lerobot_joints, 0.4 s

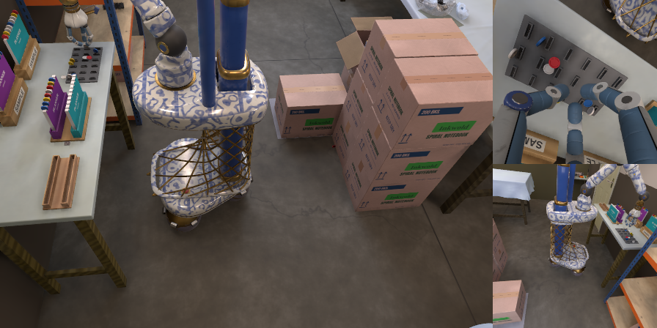R joints 33 32 -2 102 1 46 -126, 442 -266 890, -1 0 -100, -1 100 0, 17, tips 0 -16 146, 14 8 147, -14 8 146. Torso joints 513. Base. Camera -14 1177 1915, -12 -58 -80, -99 13 6
{"j1.pos": 33.3, "j2.pos": 32.0, "j3.pos": -1.8, "j4.pos": 102.2, "j5.pos": 0.7, "j6.pos": 46.0, "j7.pos": -125.8, "grip.pos": 12, "thumb_x.pos": 0.0, "thumb_y.pos": -16.3, "thumb_z.pos": 146.4, "index_x.pos": 14.0, "index_y.pos": 8.2, "index_z.pos": 146.5, "middle_x.pos": -14.1, "middle_y.pos": 8.3, "middle_z.pos": 146.4, "t1.pos": 513.4, "forward.pos": 0.0, "left.pos": 0.0, "turn_left.pos": 0.0}

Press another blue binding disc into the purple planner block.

{"j1.pos": 36.2, "j2.pos": 38.3, "j3.pos": -4.2, "j4.pos": 97.4, "j5.pos": 3.1, "j6.pos": 44.8, "j7.pos": -121.0, "grip.pos": 14, "thumb_x.pos": 0.0, "thumb_y.pos": -18.0, "thumb_z.pos": 146.3, "index_x.pos": 15.7, "index_y.pos": 9.0, "index_z.pos": 146.5, "middle_x.pos": -15.9, "middle_y.pos": 9.2, "middle_z.pos": 146.4, "t1.pos": 513.3, "forward.pos": -0.2, "left.pos": -0.1, "turn_left.pos": 0.0}
